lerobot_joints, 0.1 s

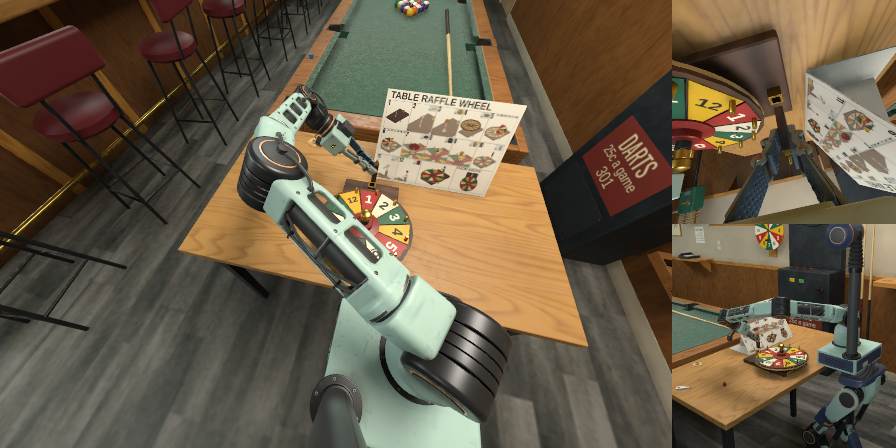R joints -66 74 -63 66 15 84 106, 538 168 129, 1 -75 -66, 100 1 0, 15. Torso joints 340. Base. Camera -14 151 661, 50 12 -86, 24 -97 0
{"j1.pos": -65.7, "j2.pos": 74.1, "j3.pos": -63.5, "j4.pos": 66.3, "j5.pos": 15.0, "j6.pos": 83.8, "j7.pos": 106.3, "grip.pos": 11, "t1.pos": 340.0, "forward.pos": 0.0, "left.pos": 0.0, "turn_left.pos": 0.0}

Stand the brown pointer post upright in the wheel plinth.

{"j1.pos": -65.6, "j2.pos": 74.7, "j3.pos": -63.1, "j4.pos": 66.0, "j5.pos": 15.3, "j6.pos": 83.7, "j7.pos": 106.8, "grip.pos": 0, "t1.pos": 339.9, "forward.pos": 0.0, "left.pos": 0.3, "turn_left.pos": 0.0}
